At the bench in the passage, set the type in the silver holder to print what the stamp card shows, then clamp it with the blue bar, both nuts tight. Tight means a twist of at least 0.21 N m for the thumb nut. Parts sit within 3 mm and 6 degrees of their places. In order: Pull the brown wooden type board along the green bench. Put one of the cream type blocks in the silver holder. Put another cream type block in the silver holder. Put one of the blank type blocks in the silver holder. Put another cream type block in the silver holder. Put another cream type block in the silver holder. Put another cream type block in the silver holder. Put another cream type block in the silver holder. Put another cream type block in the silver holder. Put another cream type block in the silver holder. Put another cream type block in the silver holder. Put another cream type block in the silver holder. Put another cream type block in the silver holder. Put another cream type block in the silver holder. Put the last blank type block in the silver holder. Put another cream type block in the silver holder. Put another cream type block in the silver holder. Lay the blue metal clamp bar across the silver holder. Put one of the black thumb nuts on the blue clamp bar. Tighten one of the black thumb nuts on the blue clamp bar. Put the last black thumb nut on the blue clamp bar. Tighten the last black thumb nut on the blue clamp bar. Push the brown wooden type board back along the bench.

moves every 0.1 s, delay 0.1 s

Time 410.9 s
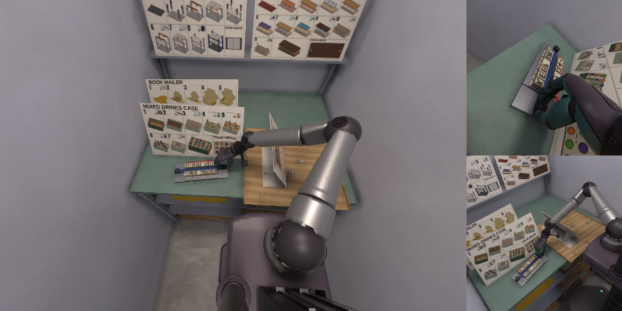C557 R487698362496600500400496495020t516531624i524565625m506566625r490540565l479539559e583598336 E503557

R500499499500508500500t502523491i498486495m500487495r500500497l501501497
R499499498500526500500t502523491
R498500497499544500500t502521493i498487496m500489496r500500497l500500498
R498500496499554500500t501517494i498490497m500491497r500501497l500500498
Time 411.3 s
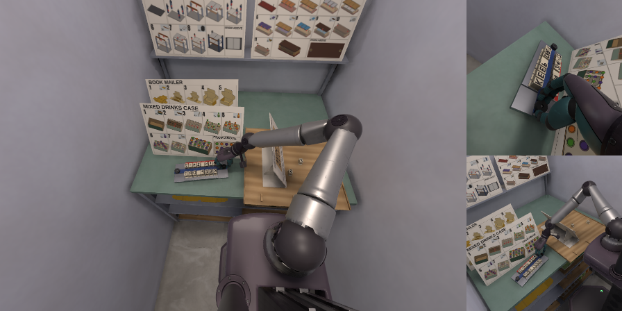C557 R486698362496600500400496506019t515531624i524563625m506565625r490540561l479540555e580594336 E503557

R499499498500558500500t503522492i498489497m500489496l500500498e379422498
R500499499501559499500t506525490i498489496m500488495r500501497l500501498
R501498500501560498500t508527490m499487495
R501498500501559498500i497489496r500501498l500501499e403481480
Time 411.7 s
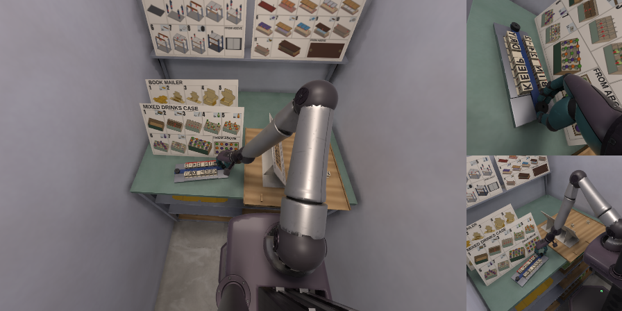C557 R486699361496600500425497566019t512530624i524561625m507565625r490541558l479540552e545567336 E503557

R501499500501557498500i497488496l500501499
R501499499501555498500
R501499499501554498500
R500499499501552499500e456504484
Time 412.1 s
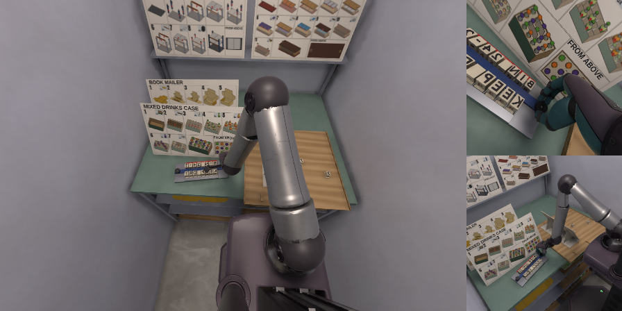C557 R486698362498600503485497599019t516530624i524562625m505564625r490542556l478541551e516562329 E503557

R500499499500538499500m500490496r500501499
R500499498499521499500
hold
Rt503526491
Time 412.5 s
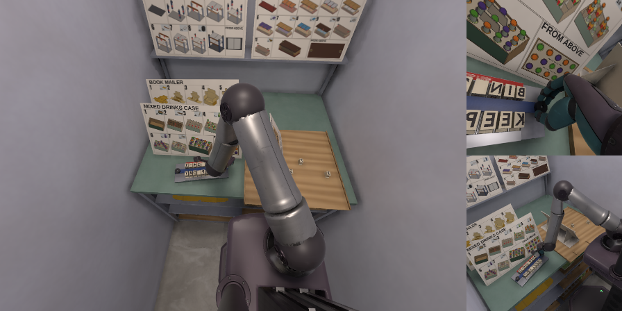C557 R486698362501600503533497594019t516530624i524563625m505564625r490543556l478541551e505564325 E503557

R501499498500500500500t502520493i498490497m500492497l500501500
Rt502523492i498488496m500491496
Rt502522492
R501499499t502523492
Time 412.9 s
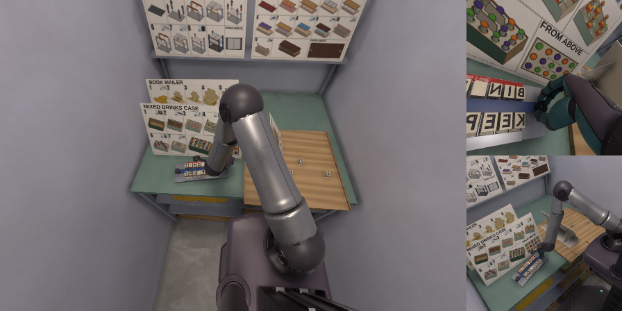C557 R486698362501600503535497594019t516530624i524563625m505565625r490543555l478542551e504564325 E503557

R501499499500509500500
R501499499500519500500m500490496e498506504
R501499500500528500500
R501499499500530500500t502518494i498490497m500493497
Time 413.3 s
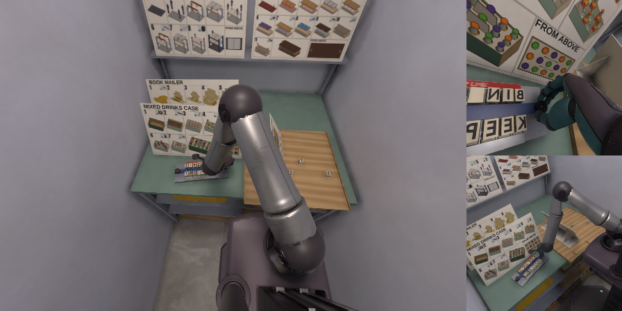C557 R486698362501600503547497588019t515530624i524563625m506565625r490543555l478542551e504565325 E503557

R501499499500523500500t503520494m500492497
Rt503519494
Rt504520494
Rt505522492i498489496m500490496
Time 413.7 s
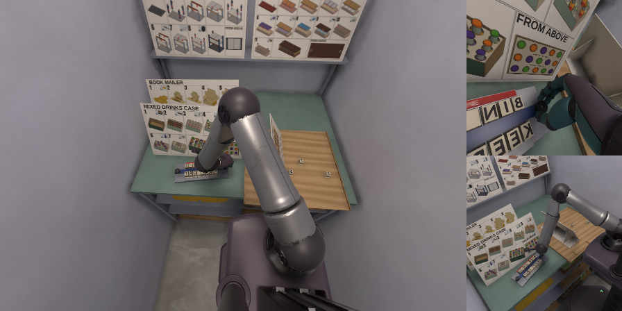C557 R486699362502600503567497574019t514530624i524563625m506565625r490543555l478542551e503567327 E503557

Rt505525491i498487496m500489496
R502499498500501500500t505526490i497487495m500488495
R501499499500509500500i497486495
R501499499500519500500
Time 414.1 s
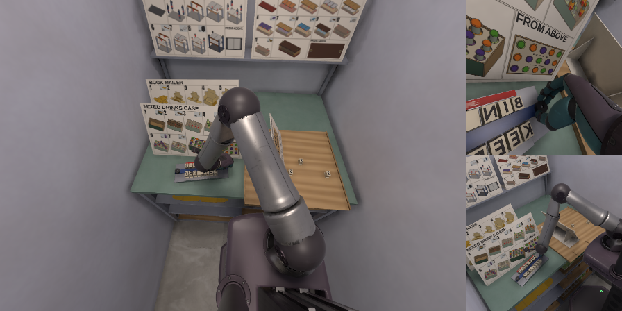C557 R486699362502600503568497574019t514530624i524563625m506565625r490543555l478542551e503567327 E503557

R501499499500527500500
R502499499500530500500
R502499498500523500500
R501499498500513500500t507525490i497487495
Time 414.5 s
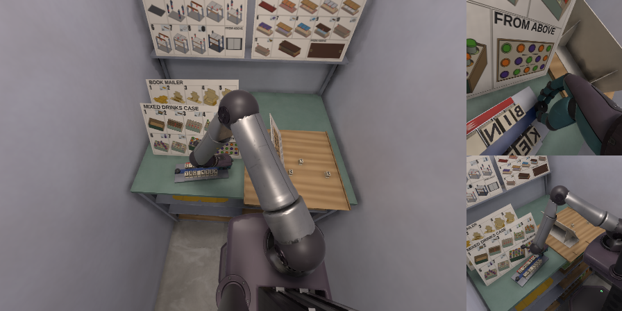C557 R486699362503600502587497550019t513530624i524562625m506565625r490543555l478542551e503571329 E503557

hold
hold
hold
R502499498500510500500t509529488i497485494m499486494
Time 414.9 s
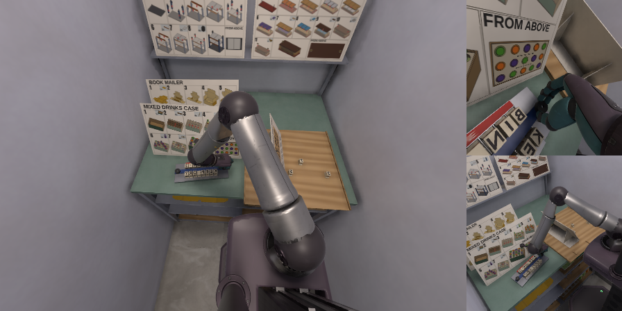C557 R486699362503600502590496544019t513530624i524563625m506565625r490543555l478542551e503572329 E503557

R502499498500519500500t509532486i497483494m499485494
R502499499499526500500t509533485
R502499499499526500500
R502499498500519500500i497483493m499484493
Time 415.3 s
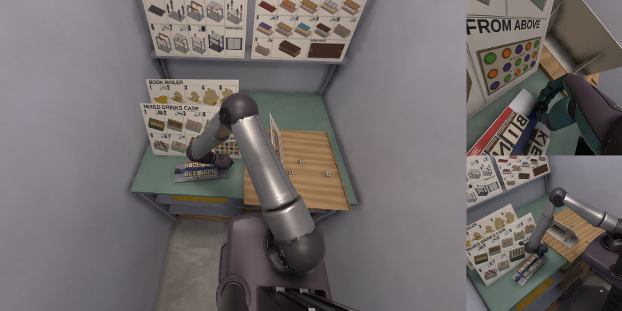C557 R486699362503600501597497524018t513531624i524562625m506565625r490543555l478542551e503575331 E503557

hold
hold
Rt513533485
hold
R501499498500503500500
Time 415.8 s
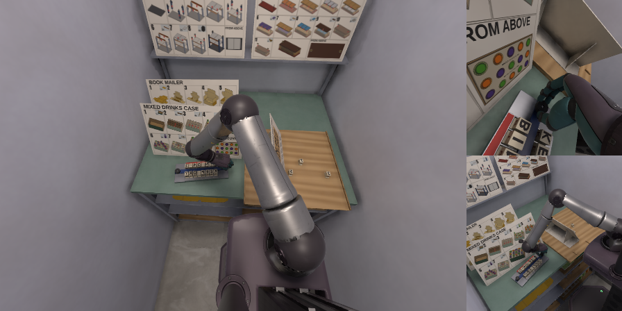C557 R486699362504600501599496512018t511531623i524562625m506565625r490543555l478542551e504577332 E503557

R502499499500514500500
R502499499500525500500
R502499499500523500500t514533485
hold
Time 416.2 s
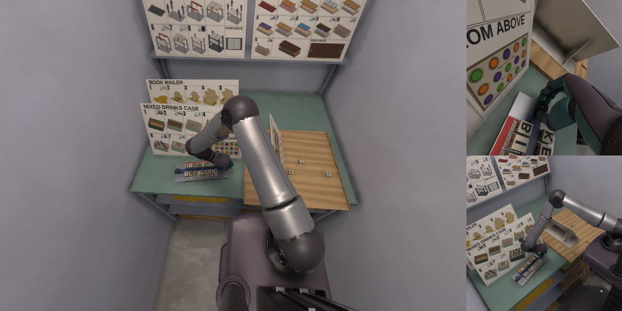C557 R486699362504600500600496499018t511531624i524561625m506565625r490543555l478542551e505579334 E503557

Rt516534485
hold
hold
Rt505530485m500483492
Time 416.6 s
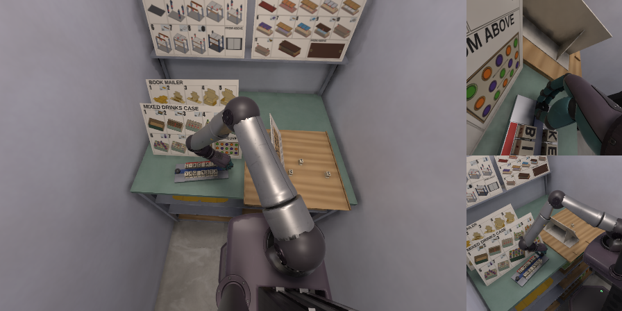C557 R487699362504600499599496488015t520533624i524560624m505566625r490543555l478542551e505580334 E503557

Rt499518492i498490497m500487495
R497498499500500501500t494490505i500499500m500499500
R496498499t493481507i501504501m500506502
Rt493480506i501506500m500507501
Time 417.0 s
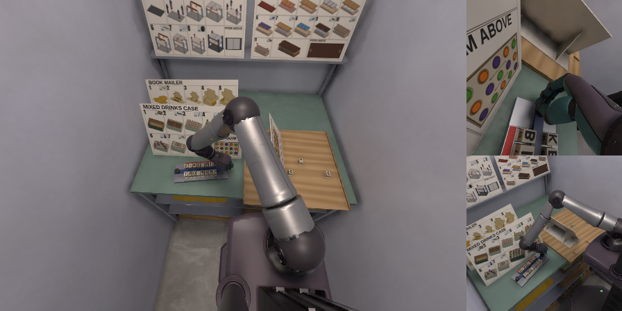C557 R487699362504600499599496487000t527550617i522557624m505562624r490543555l478542551e505580335 E503557

Rt494479505i501507500m500508500
Rt490476505i501508501m500507500r500498504l501498503
Rt488478503i500507501m501502500r500499503l501497505
Rt492489501r500498507l501498506
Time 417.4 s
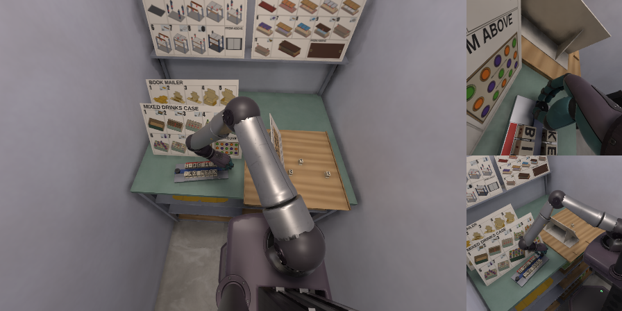C557 R486699362504600499599496487025t521528623i524565624m505571625r490542556l478542551e505580335 E503557

Rt498500500r500499504
Rt501505500l500500504
Rr500500502l500500502
Rl500500502
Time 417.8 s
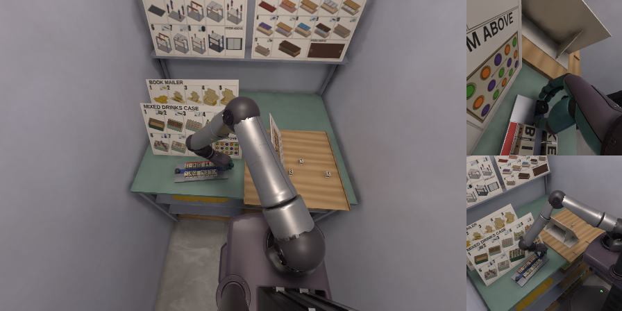C557 R486699362504600499599496487035t515520624i523570625m506571625r490540562l479540557e505580335 E503557

R501499499r500500502
Rr500500502
Ri500501500
hold
R501498499
R501495499e498496497
R501490499
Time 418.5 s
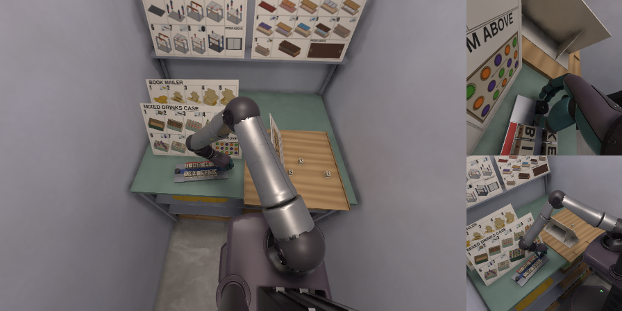C557 R486698362503600499599496487033t515523624i523571625m506571625r490540565l479539559e505580335 E503557

R501482499
R501473499
R501464499
R501460499
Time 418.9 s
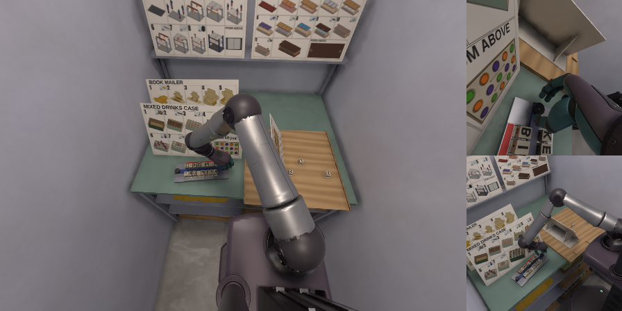C557 R486693362503600499599496487033t515523624i523571625m506571625r490540565l479540559e506576333 E503557

R501465499
R501474499
R501486499
hold
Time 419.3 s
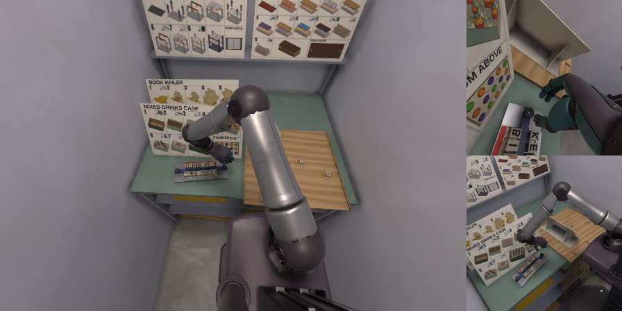C557 R486681362503600499599497487033t515523624i523571625m506571625r490540565l479540559e509568330 E503557

hold
hold
Rt500499500i500502501
Rt500492501i499510502m499491494
Rt500480502i496521502m499478478
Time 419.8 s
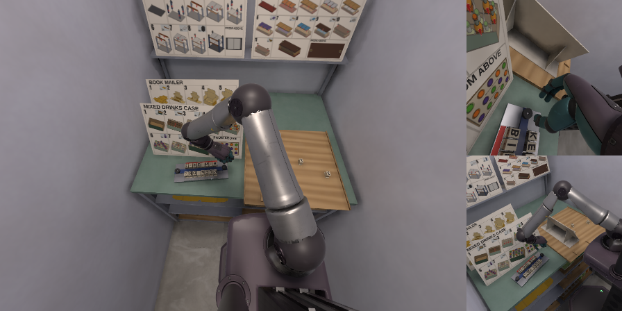C557 R486680362503600499599496487035t515522624i523572626m506570625r490540565l479540559e510567330 E503557

Rt500471500i496529499m500474459
Rt500474497i494522497m499483461
Ri496513497m501495477
Ri496505498m501500489
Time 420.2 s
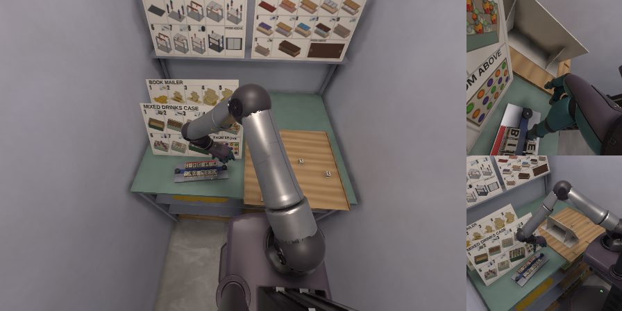C557 R486680362504600499599496487066t515492624i518602625m505543582r490540565l479539559e510567330 E503557

hold
hold
R501497499500497500500t500516502i499488502
R501496499500493500500t500517502i500488502
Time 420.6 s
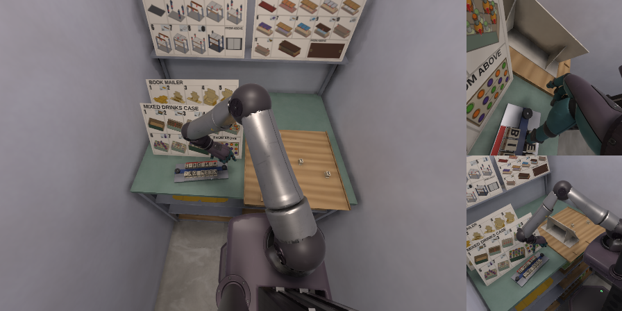C557 R486680362504600499599496487071t515489623i515606624m506543575r490540565l479540559e510567330 E503557

R501492498500486501500t500515501i500488501
R502490497500479501500t500510500i500489500
R504485497501470501500t500504500i500489500
R506483496501464501500i500501500e508470479
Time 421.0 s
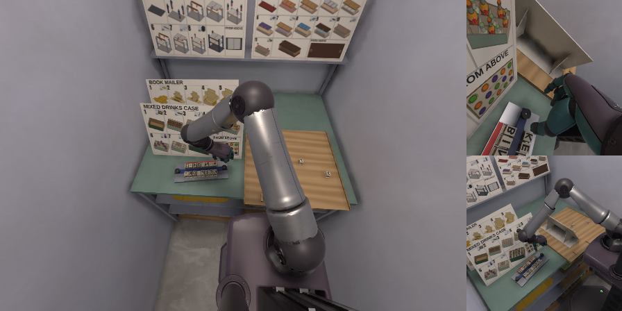C557 R487677362503600499600497506043t515508625i515588626m506543575r490540565l479540559e511564328 E503557

R507481494500460501500t501511499i501494500m500500498l500500499
R508480493500459501500t500503500i500497500m500500499l500499500
R509480493500459501500t500501500i500497500
R510480493499459501500t500504500i500495500
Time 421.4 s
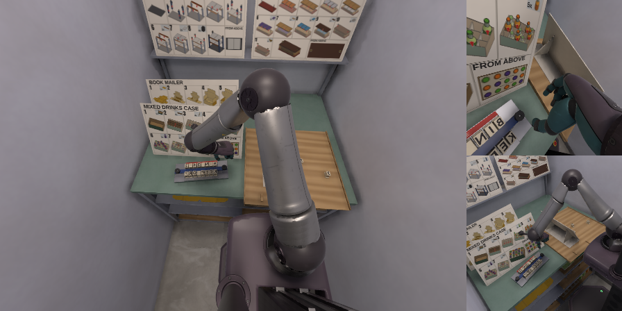C557 R489671361502600501586498551034t515514625i515582626m506543574r490540565l478539559e515553320 E503557

R510480492499458501500t500499500i500499500
R510479492499458501500
R510479493499458501500
R510480493499459501500
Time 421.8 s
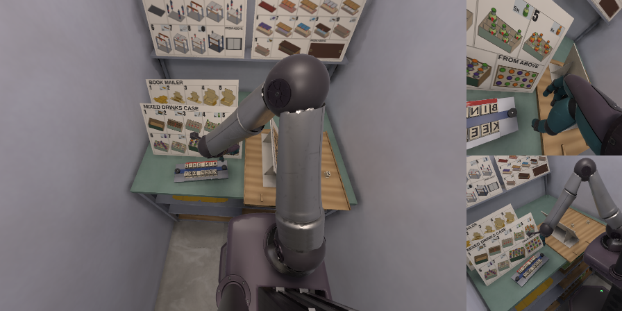C557 R492664358500600500549500587034t515513625i515581626m506543574r490540565l478539559e525542310 E503557

R510480493500459500500
R510481493500458500500
R510481492500458500500
R511481492500458501500
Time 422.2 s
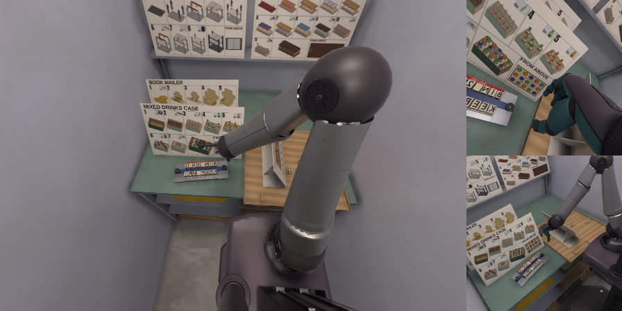C557 R495657357501600499500501600035t515512625i515581626m506543574r490540565l478539559e535533298 E503557

R511481491500459501500
R511482489500459501500
R511483488500459501500
R511485488500458501500
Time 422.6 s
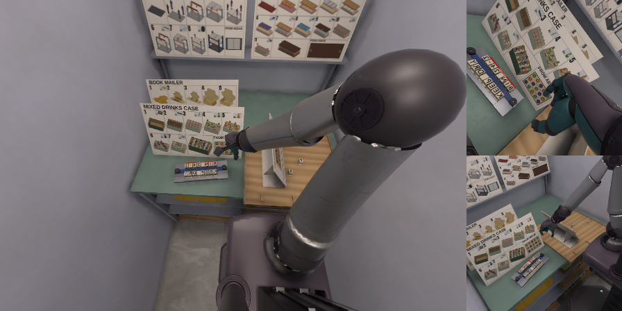C557 R498651354501600500452501588035t515512625i515581626m506543574r490540565l478539559e541529287 E503557

R510486490500459501500
R508488491500460501500
R507491493500463501500
R506494494499467501500
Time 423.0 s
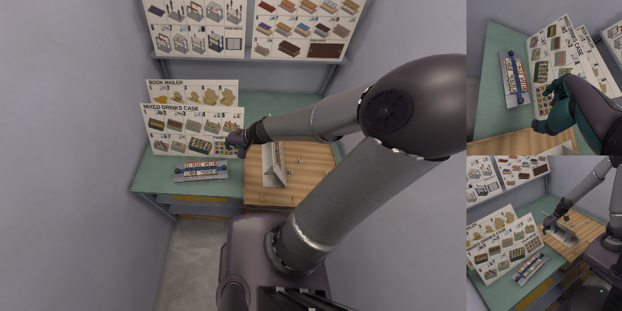C557 R501647350501600501416500554035t515512625i515581626m506543574r490540565l478539559e547528284 E503557

R504497496499472501500
R503498497499478500500
R501499498500485500500
R501499499500491500500
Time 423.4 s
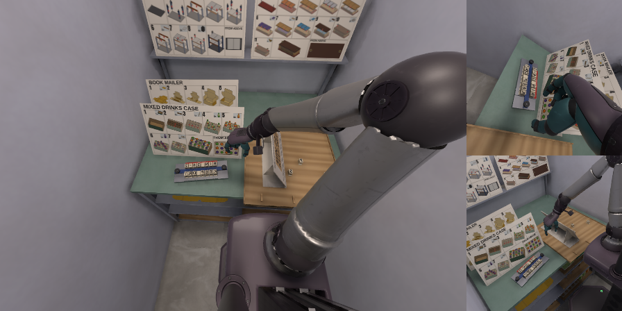C557 R502646349500600500403500523035t515512625i515581626m506543574r490540565l478539559e550530288 E503557

R500500499500495501500
hold
hold
hold
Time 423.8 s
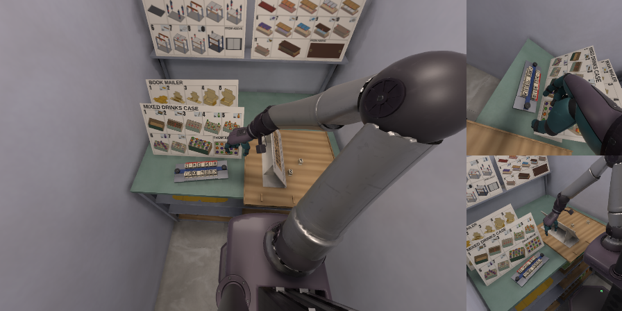C557 R502646349500600500401500517035t515512625i515581626m506543574r490540565l478539559e551531290 E503557

hold
Re490499498
Re483498497
Re479497496
Re480497497
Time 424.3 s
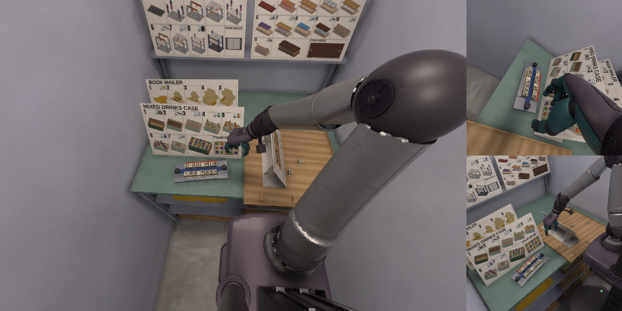C557 R502646349499600500401499517035t515512625i515581626m506543574r490540565l478539559e549530290 E503557

Re481497498
Re481498498
Re481499498
Re481499498
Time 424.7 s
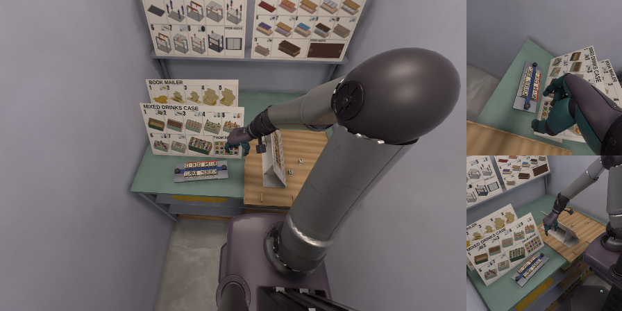C557 R502646349499600500401499517035t515512625i515581626m506543574r490540565l478539559e542530289 E503557

Re482499498
Re482500498
Re482500498
R501495499500501500500
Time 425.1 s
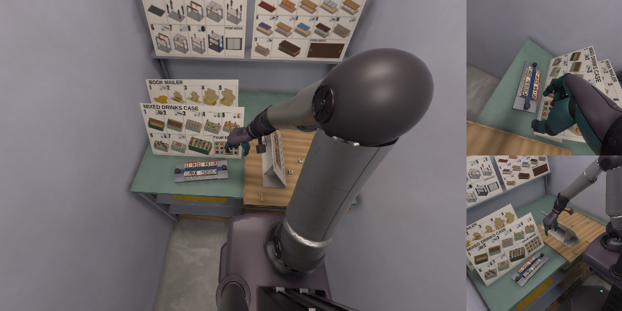C557 R502646349499600500401499517035t515512625i515581626m506543574r490540565l478539559e535529288 E503557

R501489499500503500500
R501476499500508499500
R502464499500514499500
R502458501500524499500
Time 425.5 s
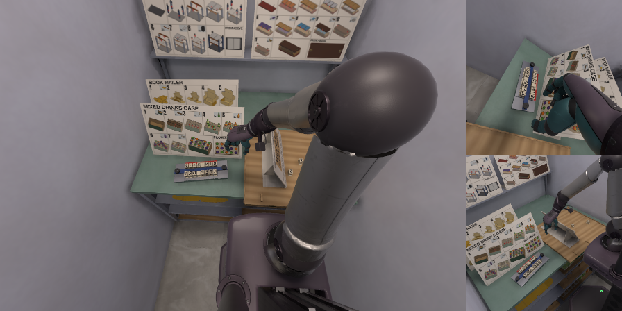C557 R502641349500600500403500523035t515512625i515581626m506543574r490540565l478539559e533529285 E503557

R503459504499533499500
R505470508499539498500
R509483511498541498500
R516499515498542498500
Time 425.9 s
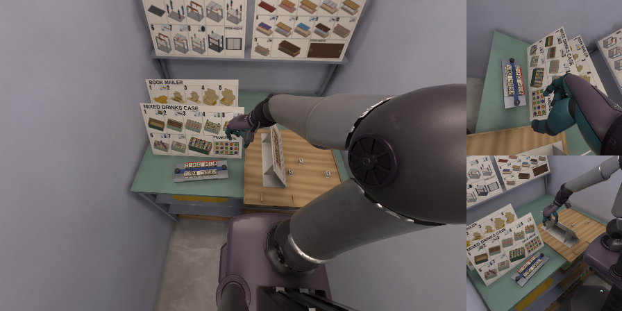C557 R503628351502600498419502558035t515512625i515581626m506543574r490540565l478539559e537526269 E503557

R524511520498543499500
R538520525499540499500
R550526528500535500500
R562529527501528500500
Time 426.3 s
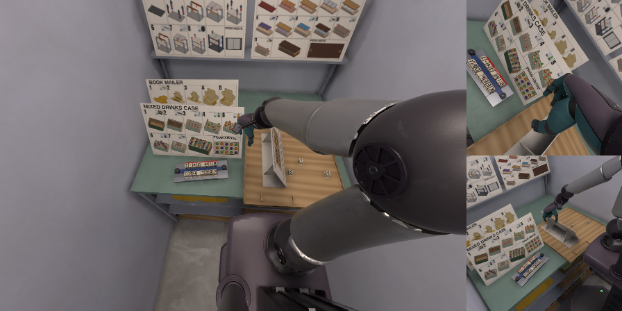C557 R513632358501600495457505590035t515512625i515581626m506543574r490540565l478539559e537525267 E503557

R568531522502522501500
R571532512502516500500
R571533500502512500500e518506531
R566534486502509500500e524506523
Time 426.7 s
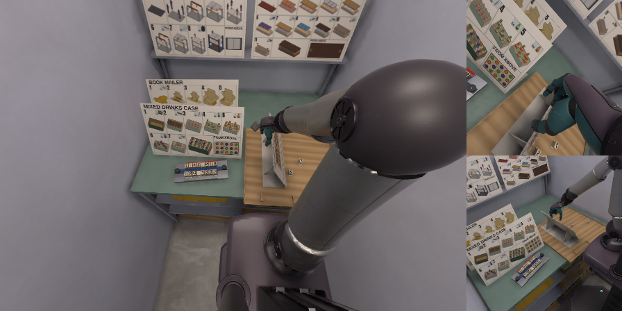C557 R535643366499600497481503598035t515512625i515581626m506543574r490540565l478539559e537527278 E503557

R559534473503507500500e524505517
R552534462502506499500
R546535452502506499500
R540537446501506499500
